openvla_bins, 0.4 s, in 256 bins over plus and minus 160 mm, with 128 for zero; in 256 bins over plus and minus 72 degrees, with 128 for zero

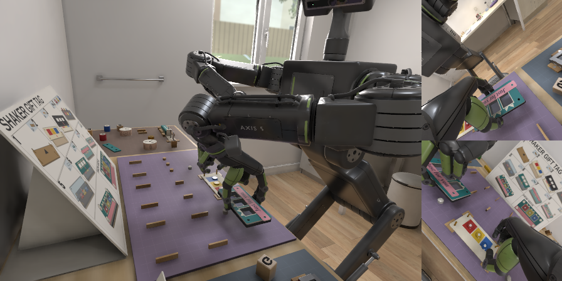R 7 95 732, -5 95 32, -79 16 -60, 15, tips 17 26 107, 17 68 108, 7 43 74, -10 40 66, -21 40 59. L 71 136 544, -6 95 31, -92 7 -39, 55, tips 15 -11 124, 24 -81 125, 6 -81 125, -10 -43 56, -22 -42 51. Base. Camera 345, 5 -95 -31

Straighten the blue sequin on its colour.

131 142 133 127 127 128 42 128 128 128 128 128 128 128 128 128 128 128 128 128 128 128 128 128 128 128 128 128 106 128 128 128 128 128 128 128 128 128 128 128 128 128 128 128 128 128 128
